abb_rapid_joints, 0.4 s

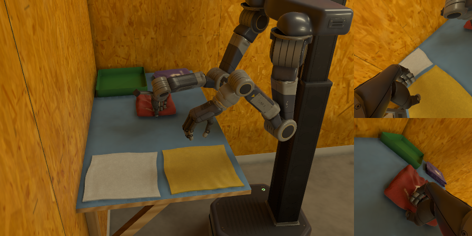R joints -24 38 -5 56 -40 -109 105, 526 -136 818, 1 -13 -99, 9 -99 13, 25, tips 15 25 124, 21 66 125, 4 64 125, -13 63 122, -28 65 109. L joints 63 -2 -41 135 14 -93 -17, 378 260 944, 9 0 -100, -100 0 -9, 35, tips 15 -22 124, 21 -72 126, 4 -72 126, -13 -72 121, -28 -74 109. Torso joints 600. Base. Camera 505 1215 1564, -5 -86 -50, -100 6 -1
T_ROB_R: MoveAbsJ [-24.2,38.1,-5.2,55.5,-39.6,-108.6,104.8], vmax, fine, tool0;
T_ROB_R: g_MoveTo 25.2;
T_ROB_R: Set_thumb [15.3,24.8,124.4];
T_ROB_R: Set_index [20.5,65.6,125.4];
T_ROB_R: Set_middle [3.8,64.4,125.2];
T_ROB_R: Set_ring [-12.6,63.4,122.1];
T_ROB_R: Set_little [-27.8,64.6,108.9];
T_ROB_L: MoveAbsJ [62.8,-2.3,-40.6,134.8,13.7,-93.2,-17.1], vmax, fine, tool0;
T_ROB_L: g_MoveTo 35.1;
T_ROB_L: Set_thumb [15.0,-21.9,124.3];
T_ROB_L: Set_index [21.0,-72.0,125.7];
T_ROB_L: Set_middle [3.8,-72.1,125.5];
T_ROB_L: Set_ring [-12.7,-72.2,121.4];
T_ROB_L: Set_little [-27.7,-74.0,109.2];
Set_torso [599.5];
Set_base [0.0,0.0,0.0];

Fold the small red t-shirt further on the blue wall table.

T_ROB_R: MoveAbsJ [-24.0,37.8,-5.1,55.8,-39.3,-108.3,104.7], vmax, fine, tool0;
T_ROB_R: g_MoveTo 10.2;
T_ROB_R: Set_thumb [15.3,32.7,124.5];
T_ROB_R: Set_index [20.5,57.6,125.5];
T_ROB_R: Set_middle [3.8,56.3,125.3];
T_ROB_R: Set_ring [-12.7,53.7,121.9];
T_ROB_R: Set_little [-27.4,57.4,109.0];
T_ROB_L: MoveAbsJ [62.8,-2.2,-40.7,134.8,13.7,-93.2,-17.0], vmax, fine, tool0;
T_ROB_L: g_MoveTo 35.4;
T_ROB_L: Set_thumb [15.3,-22.1,124.3];
T_ROB_L: Set_middle [3.8,-71.5,125.5];
T_ROB_L: Set_ring [-12.7,-72.0,121.3];
T_ROB_L: Set_little [-27.7,-74.2,109.2];
